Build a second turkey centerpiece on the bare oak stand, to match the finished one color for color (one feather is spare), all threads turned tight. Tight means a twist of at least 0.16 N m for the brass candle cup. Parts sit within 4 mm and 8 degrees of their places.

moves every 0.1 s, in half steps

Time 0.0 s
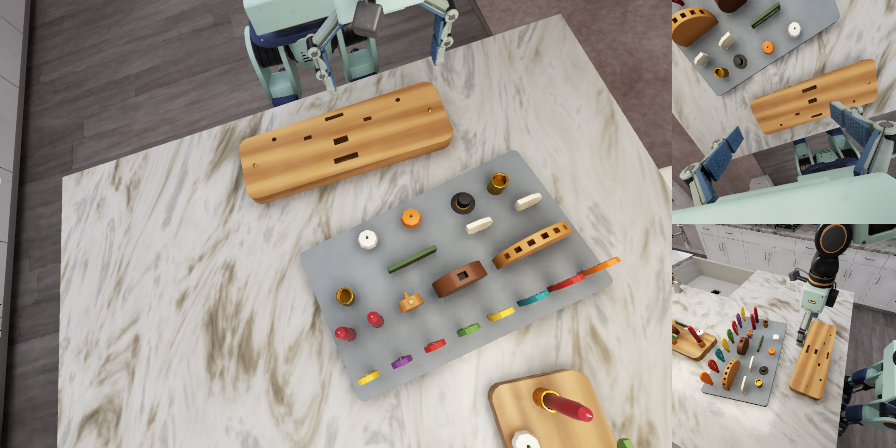C569 R500609343500600499401500483138e466516421

R500500500500500500460
R503494498500498500460
R508482497500494500460
R519486493500486500460
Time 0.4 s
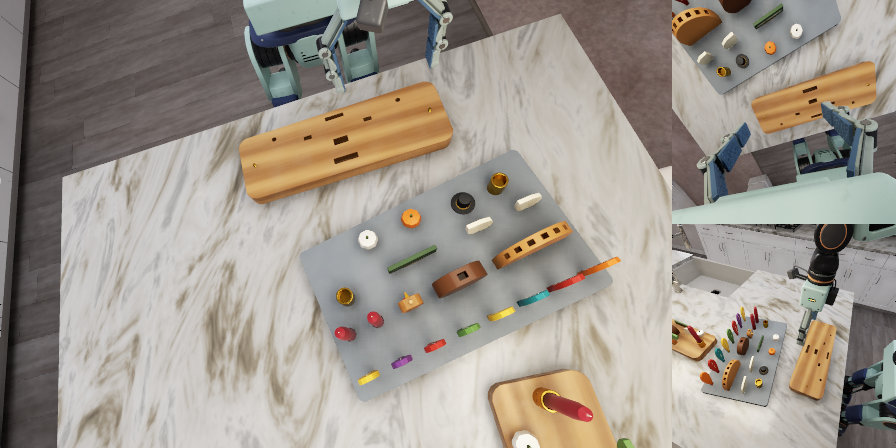C569 R501607342500600499402500480112e466516421

R532502487500476500460
R544522480500466500460
R549532477500462500460
R550536478500462500469
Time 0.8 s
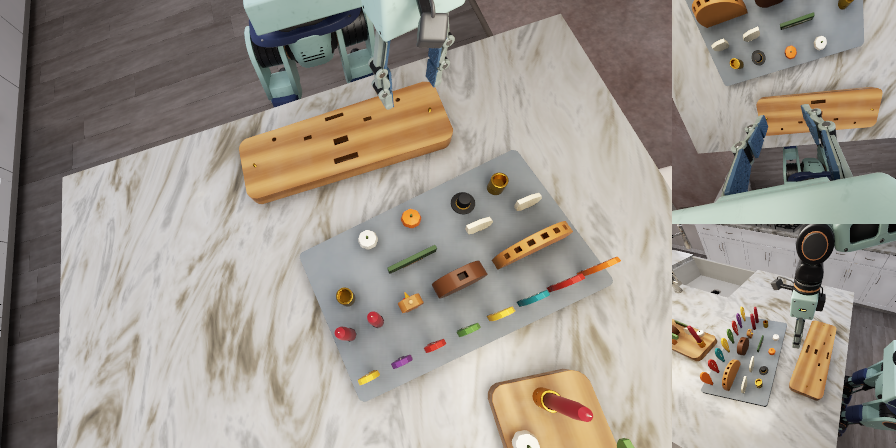C569 R510612338500600500410500456054e472518415

R548540479500462500500
R550544478499462498500
R550544478499462498500
R548544479499462498500
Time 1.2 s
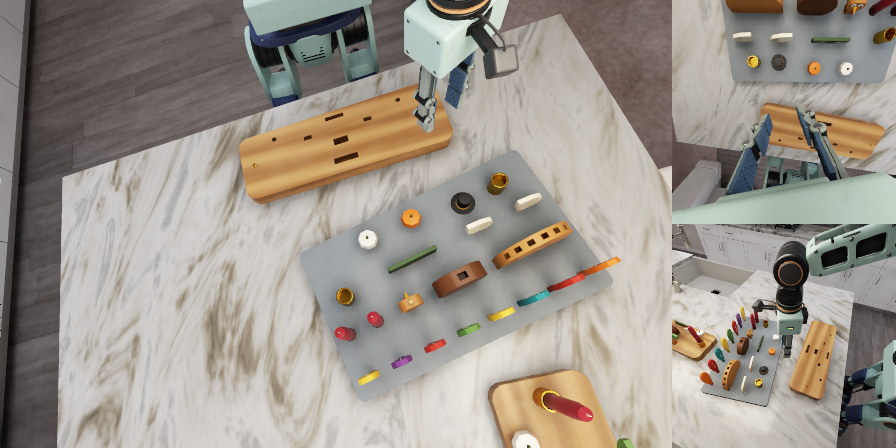C569 R521621334500600500426500432045e479524407

R548546479499462498500
R550548478500462500500
R550548478500462500500
R550550478499462498500
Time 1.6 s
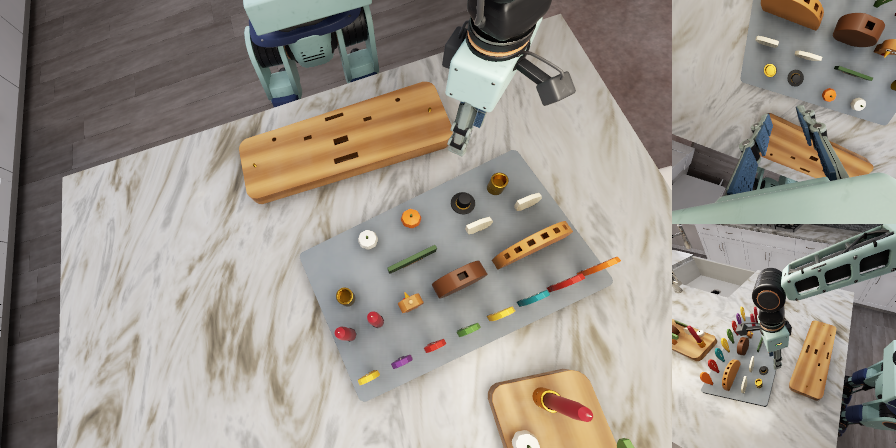C569 R532631329499600500449500414045e486531399

R550552478499462498500
R550554478499462498500
R550556478499462498500
R547560480499464498500
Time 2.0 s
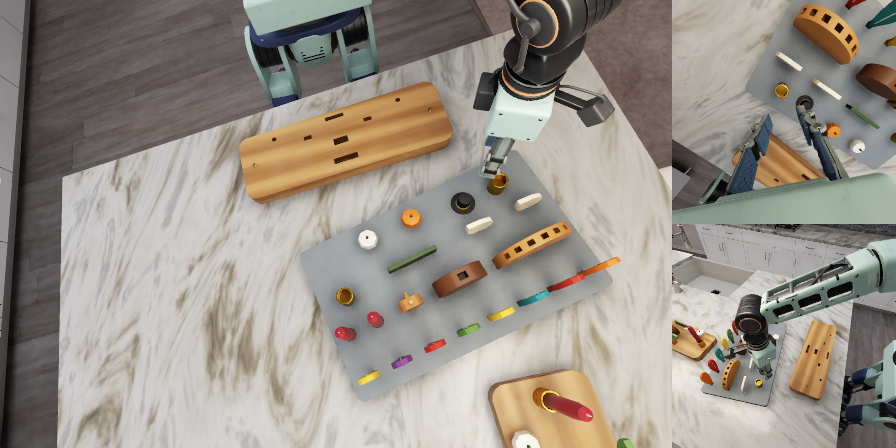C569 R543643324500600500475500403045e493540391

R542562481499468498500
R532552487499476498500
R516538492499488498500
R506524499499494498500
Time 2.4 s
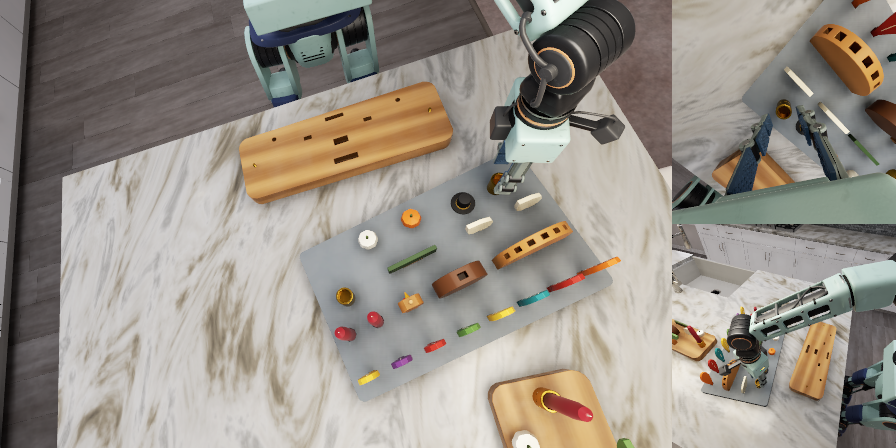C569 R548653322500600500490500401045e497549385

R502510499
hold
hold
R500508500
R500520500498500501500
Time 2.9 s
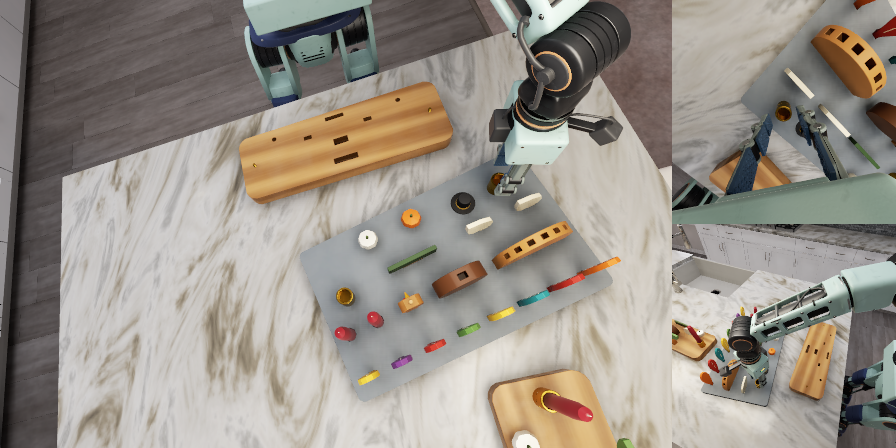C569 R548655322500600500491500400045e498550384

R498534501
R498540501
R500534500
R502522499
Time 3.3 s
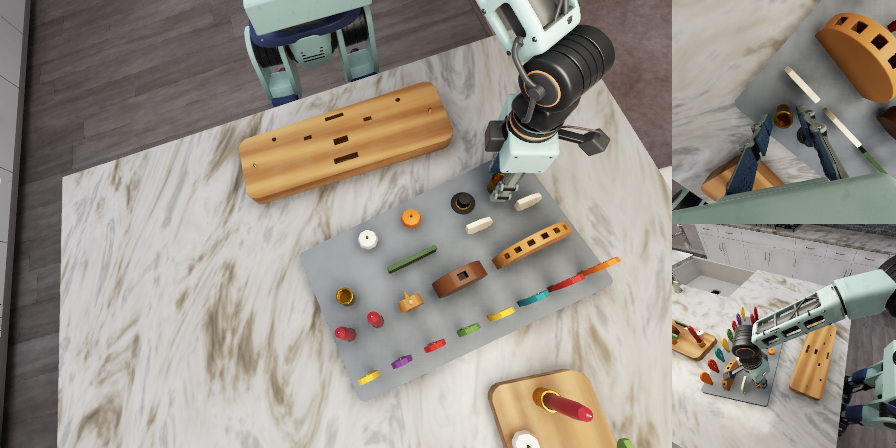C569 R548662322500600499491499400045e499553383

R500510500
hold
R500500500
R500500500500502500479
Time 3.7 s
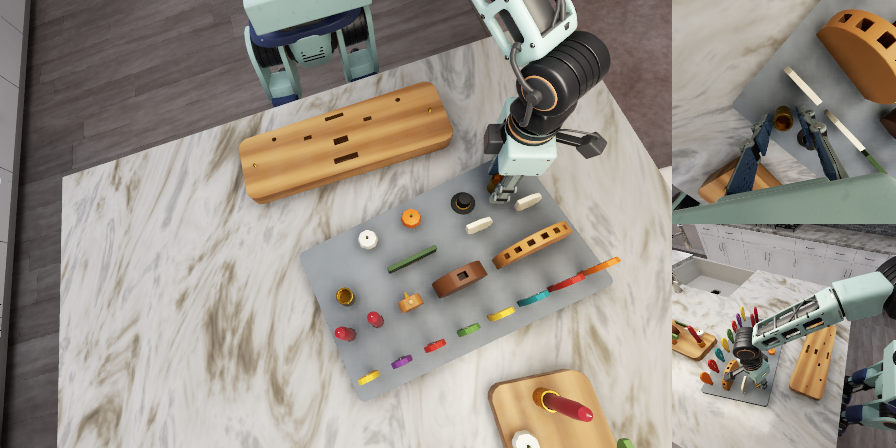C569 R548663322500600499490499400045e499553383

hold
hold
hold
hold
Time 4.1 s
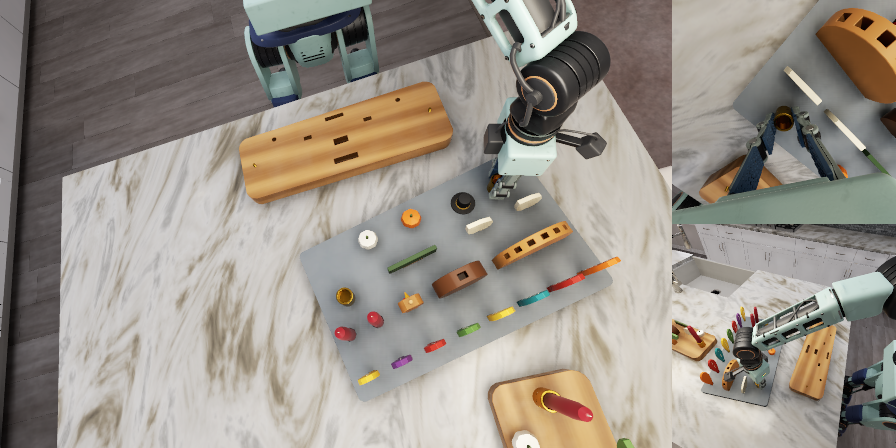C569 R548663322500600499490499401029e499553383

hold
R500500500500498500492
hold
hold
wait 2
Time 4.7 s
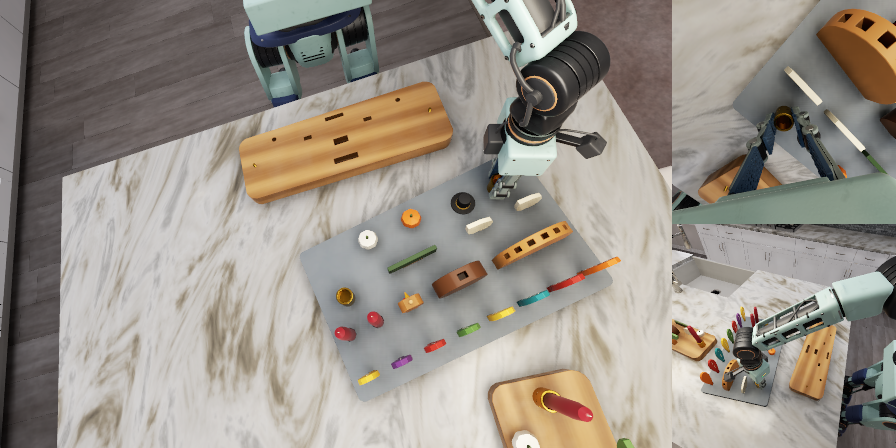C569 R548663322500600499491499400029e499553383

R499484503500498500500
R497470507500494500500
R491464515500484500500
R484470524500472500500e485464521
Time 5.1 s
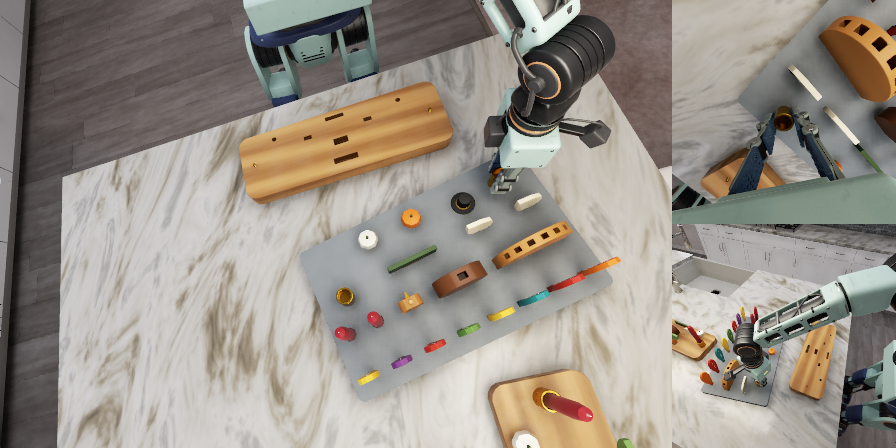C569 R547659324500600499497499400029e497550385

R480474529500466500500
R479478534500464500500
R478482533501464502500
R480486532501462502500
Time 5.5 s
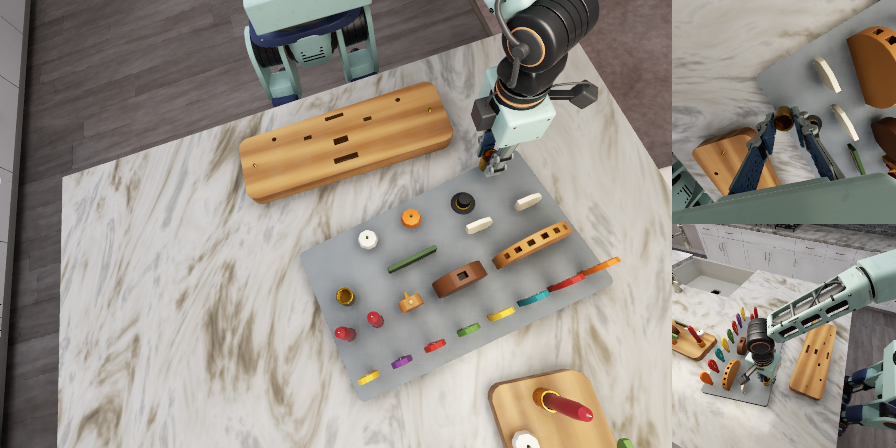C569 R543654330500600499523499403029e493542389

R481488533500462500500
R481488533500464500500
R479488534503462501500
R478490533503462501500
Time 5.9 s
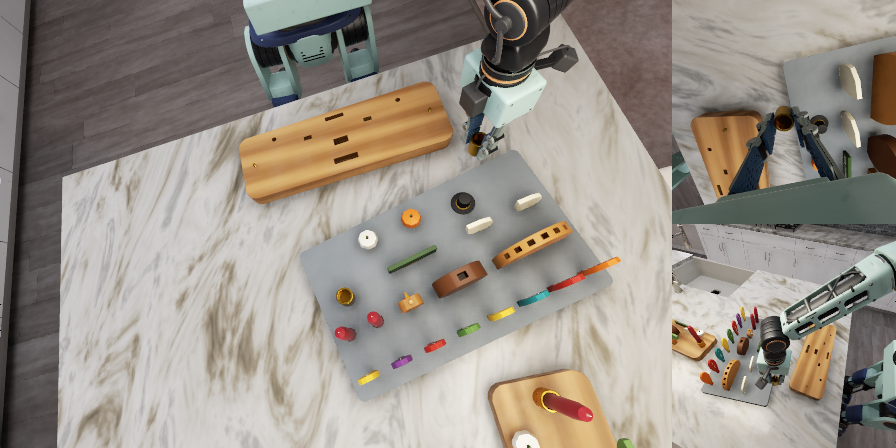C569 R539652337500600499550499413029e487536392

R480492532501464502500
R478492533500464500500
R479492534500462500500
R478492533500462500500
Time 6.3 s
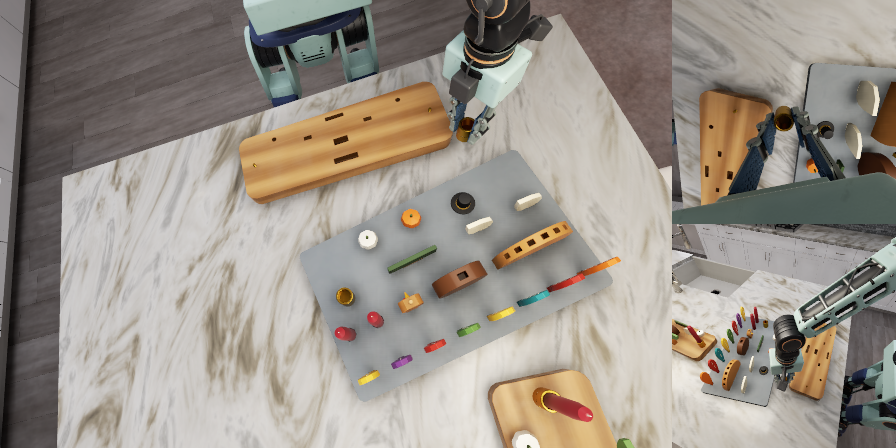C569 R534650345500600499572499430029e482531396

R480492532501464502500
R481494533503464501500
R479494534503462501500
R479496534500462500500
